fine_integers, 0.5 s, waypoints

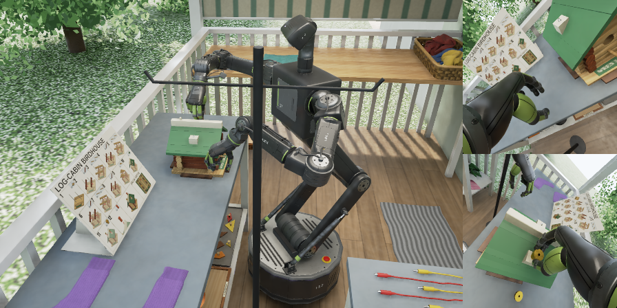R 430 -175 203, 0 1 -100, 64 77 1, 18, tips 14 30 124, 24 62 125, 7 64 125, -11 43 56, -22 42 51. L 462 133 131, 3 3 -100, -84 54 -1, 37, tips 15 -21 124, 24 -73 125, 7 -73 125, -10 -40 66, -21 -39 60. Base. Camera 882 1273 942, -32 -79 -53, -92 39 -3
42956,-17475,20254,-10654,-29466,-177,1846,1404,2972,12382,2404,6193,12468,654,6444,12532,-1051,4294,5600,-2204,4187,5097,46248,13251,13080,-14821,27299,183,3714,1542,-2105,12386,2381,-7313,12516,654,-7326,12496,-1018,-4035,6620,-2116,-3885,5954,0,0,0

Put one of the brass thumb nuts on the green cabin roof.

43035,-17291,19854,-23160,-20965,-155,426,1698,4668,11783,2247,5433,12299,552,5411,12098,-1073,4324,5589,-2135,4102,5156,46276,13214,13090,-14794,27400,239,3706,1543,-2114,12387,2378,-7328,12511,656,-7328,12492,-1029,-4044,6543,-2078,-3878,5961,1,-33,-1
